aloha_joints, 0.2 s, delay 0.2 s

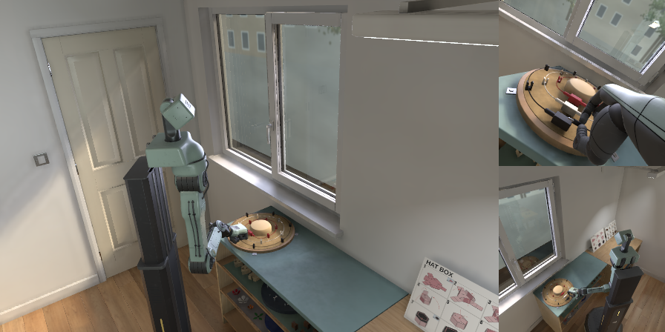R joints -85 -10 99 -38 -51 62, 208 459 45, 9 27 -96, 76 61 24, 0, tips 23 45 128, 26 66 131, 8 54 76, -13 52 68. Torso joints 767. Base. Camera 434 -1442 1381, -7 91 -41, 100 5 -6
[-1.482, -0.170, 1.730, -0.656, -0.886, 1.084, 0.00, 0.023, 0.045, 0.128, 0.026, 0.066, 0.131, 0.008, 0.054, 0.076, -0.013, 0.052, 0.068, 0.767, 0.000, 0.000, 0.000]

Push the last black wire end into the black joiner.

[-1.484, -0.177, 1.730, -0.669, -0.888, 1.109, 0.00, 0.025, 0.061, 0.119, 0.028, 0.051, 0.122, 0.008, 0.054, 0.076, -0.013, 0.051, 0.068, 0.767, 0.000, 0.000, 0.000]
